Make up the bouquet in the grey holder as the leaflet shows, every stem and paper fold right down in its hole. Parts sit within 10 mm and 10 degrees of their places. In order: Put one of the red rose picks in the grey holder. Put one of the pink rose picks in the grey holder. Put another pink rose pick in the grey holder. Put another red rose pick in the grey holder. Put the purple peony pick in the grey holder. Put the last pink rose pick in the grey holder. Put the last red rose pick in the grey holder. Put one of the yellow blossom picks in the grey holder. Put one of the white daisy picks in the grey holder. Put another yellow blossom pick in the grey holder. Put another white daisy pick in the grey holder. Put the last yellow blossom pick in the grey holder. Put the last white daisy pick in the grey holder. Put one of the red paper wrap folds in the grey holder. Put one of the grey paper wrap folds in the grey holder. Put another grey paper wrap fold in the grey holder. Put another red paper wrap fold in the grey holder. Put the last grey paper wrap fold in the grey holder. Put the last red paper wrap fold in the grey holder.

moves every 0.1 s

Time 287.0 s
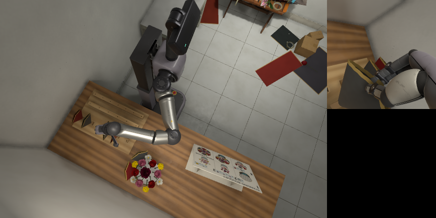C576 R417774285497599513400497495003t516529603i518547607m505544605r490539602e513745276

R531482486509476499500
R531484487510476499500t498539476
R530487488510476498500
R529488488510476498500
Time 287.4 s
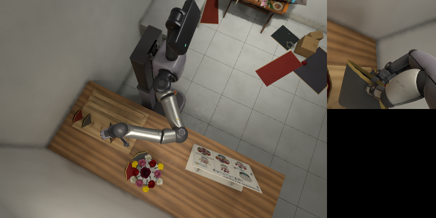C576 R426770281493597523405500469004t516529604i518546606m505544605r490539602e522744278

R528490488510476498500e520496508
R527491489510476498500e519497508
R526492489510476498500
R526492489510476497500
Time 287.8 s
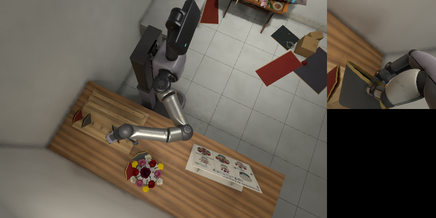C576 R434767277488594531417507445004t515529604i518546606m505544605r490540602e528742281

R525493490510477497500t498540475m499489494r501495497
R525493490510477497500
R525494491510477497500e513495508
R525495490510476497500
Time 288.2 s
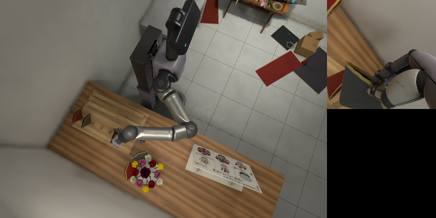C576 R442765274482591538433517427004t513529604i518546606m502544605r489541602e534740284

R524495491510476497500
R524495491510476496500
R524496491510477496500
R524496491510477496500
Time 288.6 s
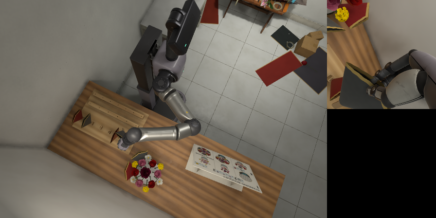C576 R449764271475587542455528415004t513529604i518546606m502544605r489541603e538737286

R524496491510477495500e508492507
R524496492510477495500
R523496492510476495500
R523497492510477495500
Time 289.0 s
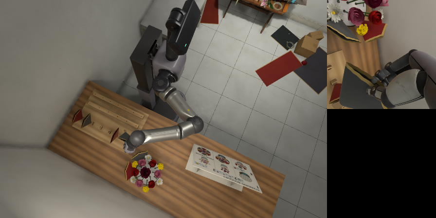C576 R456763268468584544479539410004t513529604i518546606m502544605r489541603e541735289

R524497492510476495500
R524497492510477495500e507491508
R524497492510477494500e506491507
R524497492509477494500e505491507
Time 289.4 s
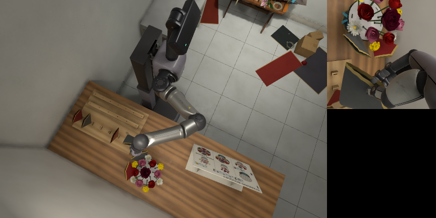C576 R464762265462581544504550413004t513529604i518546606m502544605r489541603e543731292

R525497492509477494500e504490507
R525497491509476494500e505490508
R525497491509476494500t499539475m502488493r502492496e504491507
R526497491509476494500
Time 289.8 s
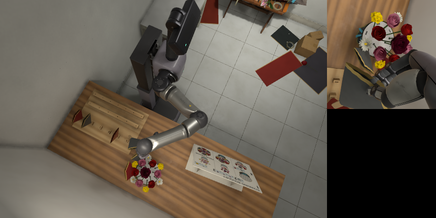C576 R471761262455579542529557423004t513528604i518545606m504544605r489541603e544728294

R526497491508476493500
R527497491508477493500i497470482m499489494
R528498491508477493500e502491506
R529498490508476493500e502492506
